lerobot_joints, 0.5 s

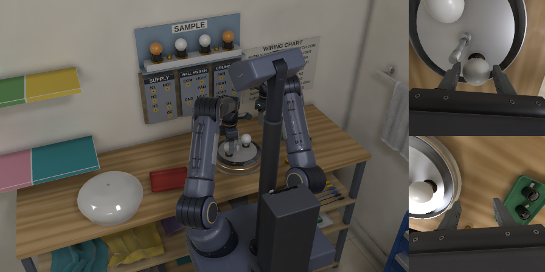R joints -15 44 -38 67 6 70 136, 576 -306 1002, 0 0 -100, 49 -87 0, 56. L joints -42 59 -13 69 -6 64 120, 499 -96 953, 0 0 -100, -99 14 0, 56. Torso joints 532. Base. Camera -819 460 2042, 77 -26 -58, -34 -94 -3
{"right_j1.pos": -14.6, "right_j2.pos": 44.2, "right_j3.pos": -37.7, "right_j4.pos": 67.1, "right_j5.pos": 6.3, "right_j6.pos": 70.2, "right_j7.pos": 135.5, "right_grip.pos": 51, "left_j1.pos": -42.5, "left_j2.pos": 59.1, "left_j3.pos": -12.8, "left_j4.pos": 69.1, "left_j5.pos": -6.1, "left_j6.pos": 64.0, "left_j7.pos": 119.9, "left_grip.pos": 51, "t1.pos": 532.5, "forward.pos": 0.0, "left.pos": 0.0, "turn_left.pos": 0.0}

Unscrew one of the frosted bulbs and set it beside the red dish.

{"right_j1.pos": -14.6, "right_j2.pos": 44.2, "right_j3.pos": -37.7, "right_j4.pos": 67.1, "right_j5.pos": 6.3, "right_j6.pos": 70.2, "right_j7.pos": 135.5, "right_grip.pos": 51, "left_j1.pos": -34.5, "left_j2.pos": 58.4, "left_j3.pos": 1.9, "left_j4.pos": 69.2, "left_j5.pos": -19.7, "left_j6.pos": 65.7, "left_j7.pos": 59.1, "left_grip.pos": 51, "t1.pos": 532.5, "forward.pos": 0.0, "left.pos": 0.0, "turn_left.pos": 0.0}
